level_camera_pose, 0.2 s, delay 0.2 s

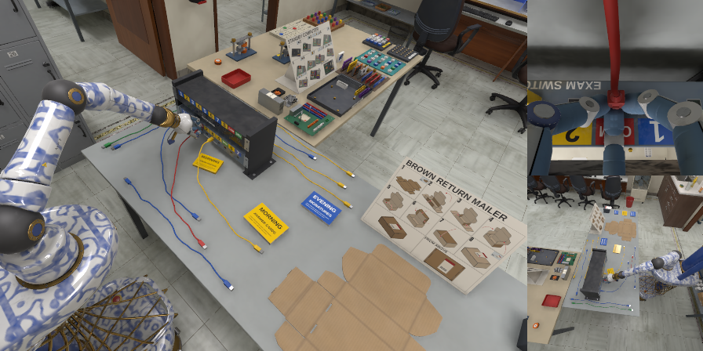R -223 857 966, 47 70 54, -42 -36 83, 5, tips 0 -13 145, 13 7 145, -4 1 145. Base. Camera 944, 6 77 64, 100 -8 0
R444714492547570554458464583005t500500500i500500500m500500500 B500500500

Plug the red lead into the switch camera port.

R444715491547570554458464583008t500499500i501501500m499501500
